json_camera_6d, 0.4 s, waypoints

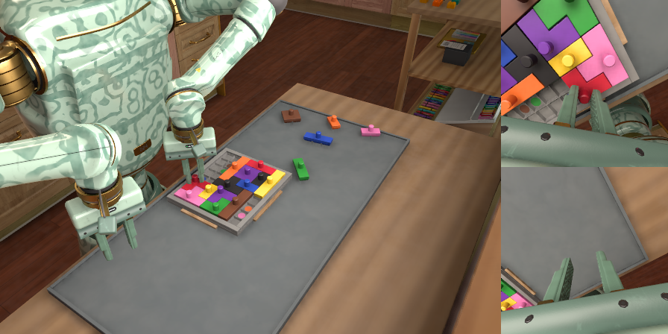R -228 139 761, 3 78 62, -83 37 -42, 34. L -130 23 1022, 3 78 62, -99 11 -10, 19. Base. Camera 1491, -3 -78 -62
{"right": {"position": [-0.228, 0.139, 0.761], "rotation": [0.563, 0.502, -0.656, -0.826, 0.372, -0.425], "gripper": 0.034}, "left": {"position": [-0.130, 0.023, 1.022], "rotation": [0.146, 0.615, -0.775, -0.989, 0.115, -0.096], "gripper": 0.019}, "base": [0.000, 0.000, 0.000]}

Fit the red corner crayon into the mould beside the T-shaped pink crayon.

{"right": {"position": [-0.228, 0.139, 0.761], "rotation": [0.563, 0.502, -0.656, -0.826, 0.371, -0.425], "gripper": 0.034}, "left": {"position": [-0.126, 0.001, 1.009], "rotation": [0.138, 0.618, -0.774, -0.990, 0.109, -0.090], "gripper": 0.018}, "base": [0.000, 0.000, 0.000]}
